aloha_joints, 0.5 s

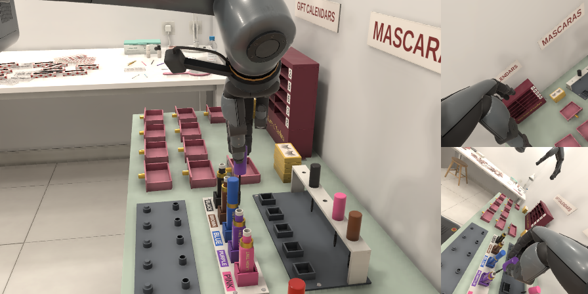R joints 54 86 -58 95 130 -65 -70, 541 -333 192, 1 3 -100, 17 98 3, 10, tips 17 32 123, 25 58 124, 6 59 125, -14 43 56. L joints 67 62 -41 127 63 -98 70, 543 113 391, 0 0 -100, -100 0 0, 96, tips 17 13 122, 29 -106 123, 6 -107 125, -18 -107 121. Torso joints 715. Base. Camera 442 -925 448, 11 91 -39, 99 -12 0
[1.164, 1.076, -0.722, 2.211, 1.097, -1.709, 1.222, 1.00, 0.017, 0.013, 0.122, 0.029, -0.106, 0.123, 0.006, -0.107, 0.125, -0.018, -0.107, 0.121, 0.940, 1.509, -1.009, 1.653, 2.269, -1.136, -1.220, 0.10, 0.017, 0.032, 0.123, 0.025, 0.058, 0.124, 0.006, 0.059, 0.125, -0.014, 0.043, 0.056, 0.715, 0.000, 0.000, 0.000]

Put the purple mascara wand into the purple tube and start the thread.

[1.165, 1.075, -0.723, 2.210, 1.096, -1.709, 1.222, 1.00, 0.017, 0.013, 0.122, 0.029, -0.106, 0.123, 0.006, -0.107, 0.125, -0.018, -0.107, 0.121, 0.908, 1.492, -1.014, 1.644, 2.261, -1.106, -1.247, 0.00, 0.017, 0.043, 0.120, 0.025, 0.054, 0.123, 0.006, 0.052, 0.122, -0.013, 0.043, 0.057, 0.715, 0.000, 0.000, 0.000]
